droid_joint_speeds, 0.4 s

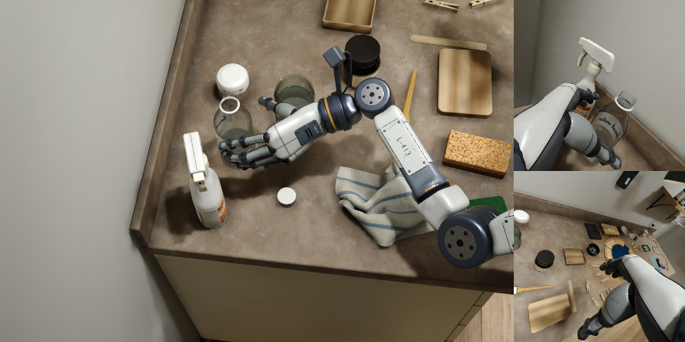R joints 112 15 -78 93 -105 98 -104, 456 25 343, 0 0 -100, 100 0 0, 96, tips 15 -12 123, 21 106 124, 4 106 125, -13 107 122, -28 104 102. L joints 30 30 -18 79 -33 -77 142, 579 447 126, 81 35 -47, 35 -93 -10, 96, tips 15 12 123, 21 -105 125, 4 -106 126, -13 -106 122, -27 -102 104. Torso joints 620. Camera 58 736 1080, 41 -23 -88, -60 -80 -7

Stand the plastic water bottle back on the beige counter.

[0.00, 0.00, 0.00, 0.00, 0.00, 0.00, 0.00, 0.00, 0.000, 0.000, 0.000, 0.000, 0.000, 0.000, 0.000, 0.000, 0.000, 0.000, 0.000, 0.000, 0.000, 0.000, 0.000, -0.25, 0.19, 0.12, 0.87, 0.15, -0.53, -0.31, 0.00, 0.000, 0.000, 0.000, 0.000, 0.000, 0.000, 0.000, 0.000, 0.000, 0.000, 0.000, 0.000, 0.000, 0.000, 0.000, 0.000]
